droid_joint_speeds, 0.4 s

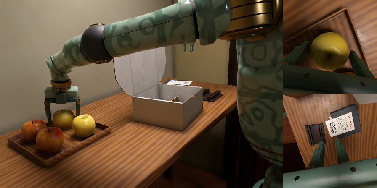R joints 116 25 -102 82 139 -106 -23, 550 -125 246, 1 1 -100, 93 37 1, 25. L joints 88 42 -95 42 114 -81 0, 627 471 43, 12 6 -99, -39 -91 -10, 92. Torso joints 295. Base. Camera -177 661 352, 79 -54 -29, -58 -81 -6

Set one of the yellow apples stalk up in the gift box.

[0.00, 0.00, 0.00, 0.00, 0.00, 0.00, 0.00, 0.77, 0.00, 0.00, 0.00, 0.00, 0.00, 0.00, 0.00, 0.18, 0.000, 0.000, 0.000, 0.000]
